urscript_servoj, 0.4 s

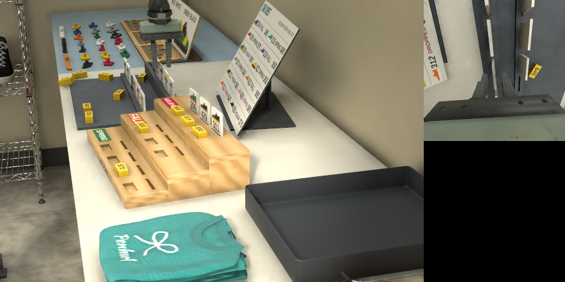R joints -23 62 -20 60 20 61 93, 699 160 110, 0 0 -100, -100 0 0, 27. Torso joints 577. Base. Camera 403 -1795 612, 20 91 -35, 97 -23 -2
servoj([-0.4061, 1.0782, -0.3522, 1.0488, 0.3556, 1.0706, 1.6246])
rq_move(192)
set_torso([0.577])
set_base([0.000, 0.000, 0.0000])

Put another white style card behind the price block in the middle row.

servoj([-0.4045, 1.0990, -0.3480, 1.0487, 0.3593, 1.0485, 1.6233])
